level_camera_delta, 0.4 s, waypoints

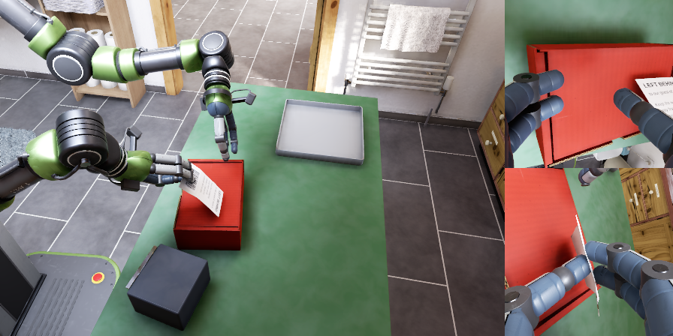R -138 568 555, 79 53 32, 60 -77 -22, 0, tips 0 -6 144, 12 5 146, -12 9 146. L -60 606 676, 14 88 -45, -10 -44 -89, 40, tips 0 29 146, 12 -28 147, -12 -28 147. Base. Camera 737, 0 70 71, 100 0 0

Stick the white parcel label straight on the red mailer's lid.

R518529539505496501500t500508497i500490495m500494498 L500500500500500500500t500499500i500499500m500500500 B500500500
